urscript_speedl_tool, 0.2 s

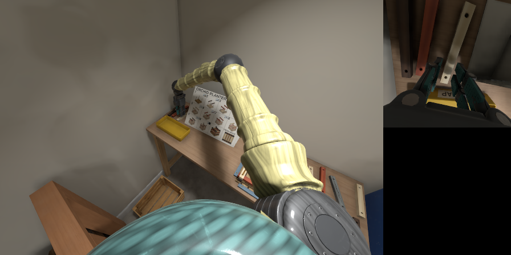R -88 728 868, 4 100 -5, 72 -6 -69, 31. Base. Head -27 46. Camera 783, 0 72 69, 100 0 0

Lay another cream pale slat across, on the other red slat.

speedl(in_tool([0.026, 0.001, 0.028, 0.00, 0.00, 0.00]), a=5)
rq_move(184)
set_base([0.000, 0.000, 0.00])
set_head([0.00, 0.00])
